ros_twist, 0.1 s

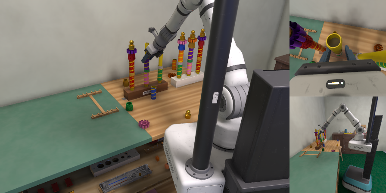R 706 200 996, 47 39 -79, 64 -77 0, 47. Base. Camera -639 410 1547, 85 -13 -50, -14 -99 1

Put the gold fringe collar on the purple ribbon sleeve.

twist: {linear: {x: -0.049, y: -0.043, z: 0.029}, angular: {x: 0.00, y: 0.00, z: 0.00}}
gripper: {position: 0.047}
cmd_vel: {linear: {x: 0.000, y: 0.000}, angular: {z: 0.00}}
